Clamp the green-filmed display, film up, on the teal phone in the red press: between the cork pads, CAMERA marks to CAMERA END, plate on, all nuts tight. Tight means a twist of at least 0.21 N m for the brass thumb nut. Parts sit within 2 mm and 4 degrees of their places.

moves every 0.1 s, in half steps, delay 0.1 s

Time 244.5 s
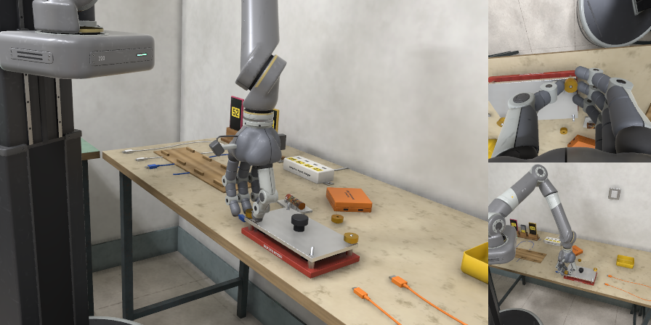C517 R510597493500600500452500588022t500478675i530518677m500524678r470518677e495449550

R500500500500450500500t500498500i500503500m500502500r500503500
R501502502500426500500t500496500i500504500m500503500r500504500
R501500502500408500500t500496500i500505500m500504500r500505500
R501498502500400500500t500494500i500507501r500507501
R500500500500398500500i500506501m500501499r500506501
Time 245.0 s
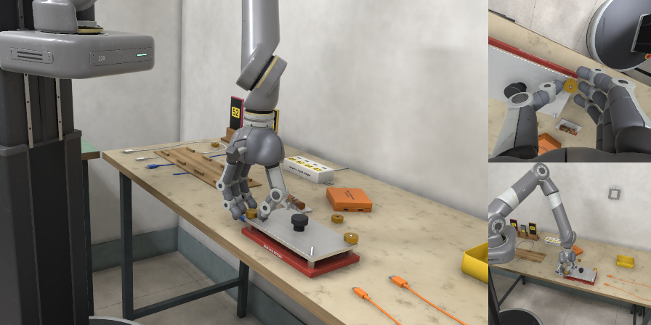C517 R510597493500600500412500548029t500475675i530521677m500528679r470521677e495445544

R500500500500398500500i500505501r500505501
R501500502500398500500t500498501
R499498502500398500500
R499498502500398500500r500501500
R498500501500398500500
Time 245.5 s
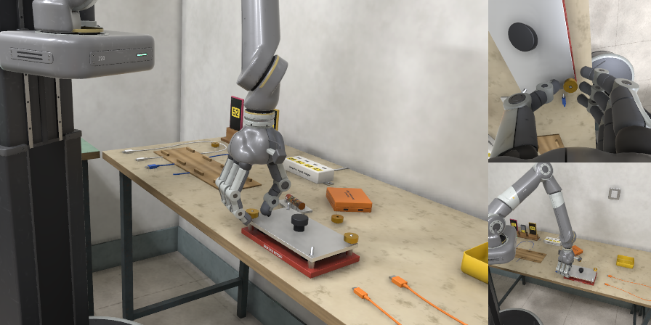C517 R510597493500600500412500453035t500470676i530527678m500528678r470527678e493438533

R498500501502400499500
R498500501502400499500
R498500501500400500500
R498500501500400500500
R498500501500398500500
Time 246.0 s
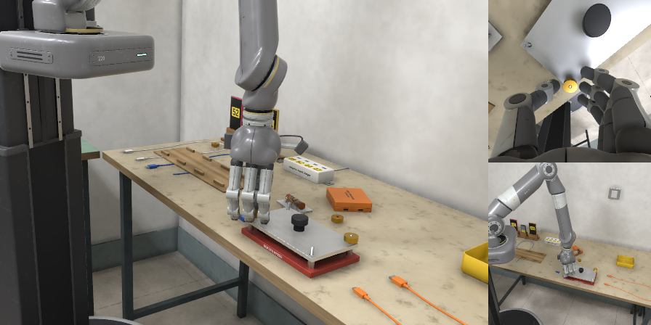C517 R510597494500600500490500401036t500469676i530528678m500528678r470528678e491434518

R499498498500398500500
R499498498500400500500
R498500499500400500500
R498500499501400502500
R499500498501400502500
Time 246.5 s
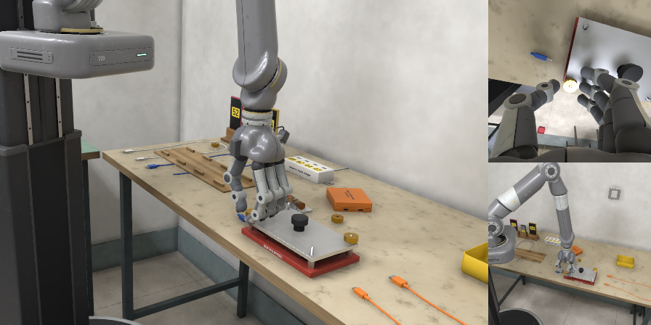C517 R510597493500600500578499437036t500469676i530528678m500528678r470528678e488432508

R499500498502400499500
R499500498502400499500
R499500496500400500500
R499500498500400500500
R500500500500400500500
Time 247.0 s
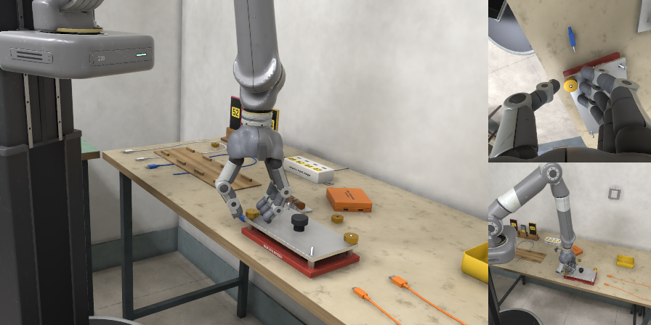C517 R509597493500600500596500529036t500469676i530528678m500528678r470528678e486432500

R502500499500400500500
R501500498500398500500
R501500498500398500500e495500483
R502500499500400500500
R502500499500400500500
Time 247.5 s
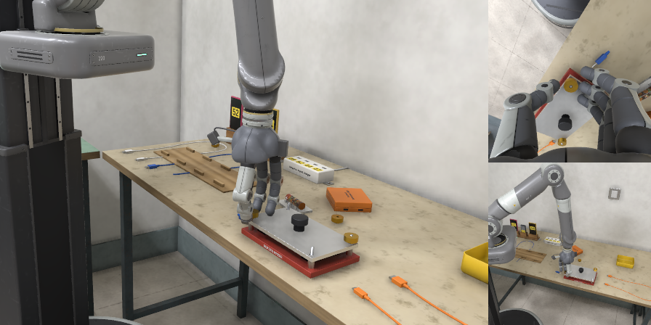C517 R510597493500600500528500596036t500469676i530528678m500528678r470528678e484432494

R500500500500400500500
R500498500500400500500
R502498501500400500500
R502500501500398500500
R501500502500406500500
